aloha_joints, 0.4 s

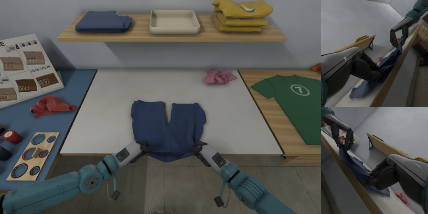R joints -13 36 -28 109 15 6 6, 384 -134 42, 57 40 -72, 58 41 70, 0, tips 15 34 123, 22 47 125, 5 46 124. L joints 21 45 -70 103 73 17 -39, 386 52 40, 46 -53 -71, -46 54 -70, 0, tips 15 -36 125, 21 -50 125, 5 -48 126. Torso joints 354. Base. Head 0 50. Camera 130 0 606, 65 0 -76, 0 -100 0
[0.369, 0.779, -1.223, 1.802, 1.273, 0.304, -0.672, 0.00, 0.015, -0.036, 0.125, 0.021, -0.050, 0.125, 0.005, -0.048, 0.126, -0.222, 0.632, -0.487, 1.898, 0.263, 0.112, 0.109, 0.00, 0.015, 0.034, 0.123, 0.022, 0.047, 0.125, 0.005, 0.046, 0.124, 0.354, 0.000, 0.000, 0.000, -0.001, 0.867]

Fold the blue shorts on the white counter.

[0.307, 0.778, -1.193, 1.821, 1.305, 0.282, -0.745, 0.00, 0.018, -0.061, 0.114, 0.019, -0.032, 0.117, 0.005, -0.040, 0.121, -0.275, 0.628, -0.477, 1.908, 0.250, 0.116, 0.092, 0.00, 0.017, 0.054, 0.116, 0.019, 0.031, 0.117, 0.005, 0.041, 0.121, 0.354, 0.000, 0.000, 0.000, -0.001, 0.864]
